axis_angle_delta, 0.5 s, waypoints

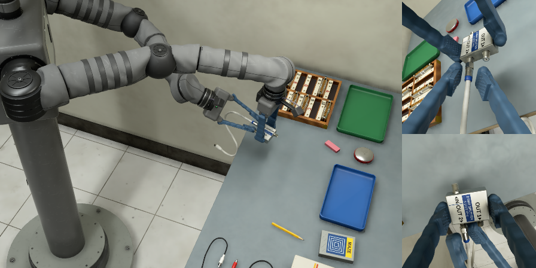R 718 -220 926, -3 3 -100, -72 -70 0, 54. L 695 -174 914, 83 -35 -43, -56 -45 -70, 21. Camera 243 -1366 2241, 15 66 -74, 98 -21 2

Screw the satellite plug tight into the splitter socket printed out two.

right position: 0.0 0.0 0.0; gripper: 4.4
left position: -0.4 -0.3 0.0; rotation: -0.69 0.71 0.09 67.2
